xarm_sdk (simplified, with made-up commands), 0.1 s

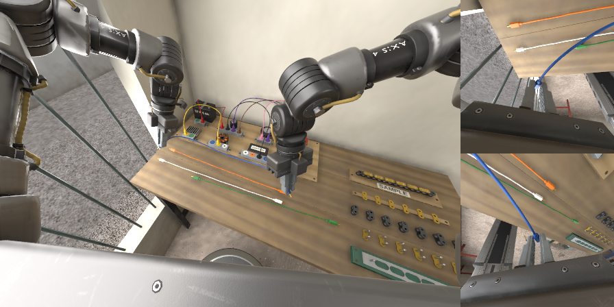R 344 -145 165, -34 -18 -92, 47 -88 0, 11. L 487 288 165, -29 26 -92, -66 -75 0, 11. Base. Camera 126 7 576, 62 5 -78, 8 -100 0
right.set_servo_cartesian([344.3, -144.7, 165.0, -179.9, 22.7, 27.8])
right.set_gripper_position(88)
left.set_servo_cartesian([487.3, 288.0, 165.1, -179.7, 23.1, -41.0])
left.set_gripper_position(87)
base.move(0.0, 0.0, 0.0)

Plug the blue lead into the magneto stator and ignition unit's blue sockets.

right.set_servo_cartesian([367.5, -144.7, 181.3, -180.1, 16.0, 18.7])
right.set_gripper_position(2)
left.set_servo_cartesian([503.5, 270.9, 181.4, -179.8, 16.0, -27.5])
left.set_gripper_position(2)
